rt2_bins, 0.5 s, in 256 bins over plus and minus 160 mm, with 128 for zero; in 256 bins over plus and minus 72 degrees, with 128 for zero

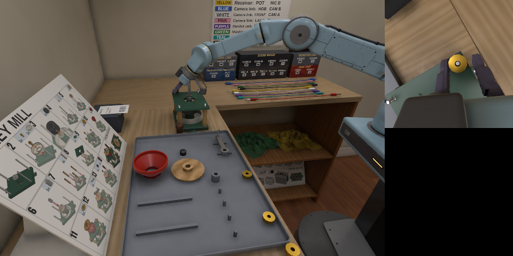R 860 -164 120, 62 -6 -78, -11 -99 0, 36. Camera 710 713 451, 8 -86 -50, -100 -9 0

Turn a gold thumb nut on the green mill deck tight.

0 123 127 128 128 128 179 129
